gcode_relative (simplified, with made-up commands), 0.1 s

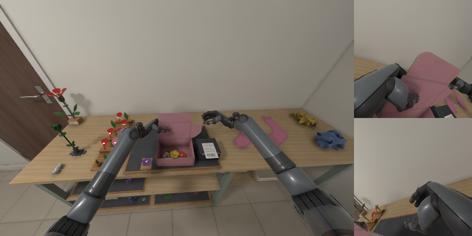R 693 -199 188, 9 92 -37, 100 -8 4, 37, tips 17 20 123, 26 74 124, 6 74 125, -15 75 121. L 635 28 175, -3 -92 -38, -100 5 -4, 5, tips 17 -34 122, 24 -55 124, 6 -55 124, -14 -58 120. Base. Camera 136 -4 638, 79 -3 -61, -4 -100 0

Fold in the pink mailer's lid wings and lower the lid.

T1 G91 G1 X-7.4 Y14.2 Z-4.7 A0.0 B0.0 C-1.0 S37.4
T2 G91 G1 X-0.5 Y0.2 Z-0.8 A0.0 B0.0 C2.0 S0.0
